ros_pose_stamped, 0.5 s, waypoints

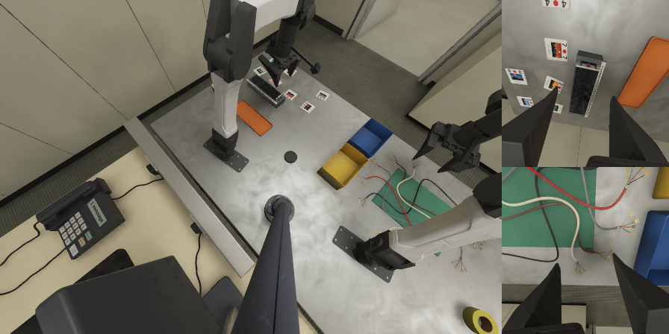R 397 -296 120, -2 -2 -100, -3 100 -2, 75. L 403 271 136, 8 16 -98, -98 18 -5, 75. Camera -116 34 619, 29 22 -93, 61 -79 0
right_pose: {position: {x: 0.3970, y: -0.2958, z: 0.1199}, orientation: {x: 0.015, y: -1.000, z: 0.011, w: 0.012}}
right_gripper: {position: 0.0750}
left_pose: {position: {x: 0.4033, y: 0.2712, z: 0.1364}, orientation: {x: -0.639, y: 0.764, z: 0.036, w: 0.081}}
left_gripper: {position: 0.0750}

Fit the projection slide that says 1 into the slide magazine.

finished: true
